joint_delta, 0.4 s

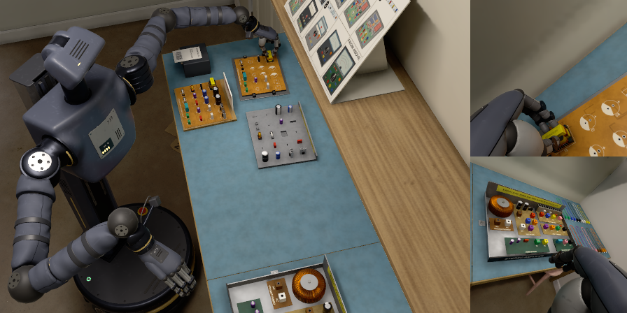R joints 68 57 -46 113 -119 92 -136, 544 -277 224, 0 0 -100, 100 0 0, 96, tips 15 -12 123, 21 106 124, 4 106 125, -13 107 122, -28 104 102. L joints 99 113 -111 65 102 -38 -15, 257 826 51, 4 2 -100, -79 -61 -4, 9, tips 15 -35 124, 24 -59 125, 5 -61 126, -10 -43 56, -22 -42 51. Torso joints 635. Base. Camera 1069 -729 1486, -35 53 -77, 87 50 -6

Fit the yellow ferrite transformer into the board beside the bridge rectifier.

R503494497498497505502500 L521490455480526520478491t504474489i497514495m500516492r500500501l500500500
